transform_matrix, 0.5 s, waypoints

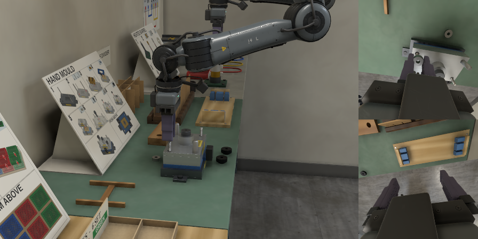R 249 -200 283, 0 0 -100, 0 -100 0, 94. L 341 326 114, 0 0 -100, -1 -100 0, 21. Base. Camera 148 1473 536, 13 -94 -31, -99 -14 1
right matrix: 1.000 0.000 -0.001 0.249 0.000 -1.000 0.001 -0.200 -0.001 -0.001 -1.000 0.283; gripper: 0.094
left matrix: 1.000 -0.012 0.003 0.341 -0.012 -1.000 -0.002 0.326 0.003 0.002 -1.000 0.114; gripper: 0.021
base: 0.000 0.000 0.000

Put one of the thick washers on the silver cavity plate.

right matrix: 1.000 0.000 0.000 0.250 0.000 -1.000 0.000 -0.199 0.000 0.000 -1.000 0.284
left matrix: 1.000 -0.012 0.003 0.338 -0.012 -1.000 -0.003 0.327 0.003 0.003 -1.000 0.110; gripper: 0.001
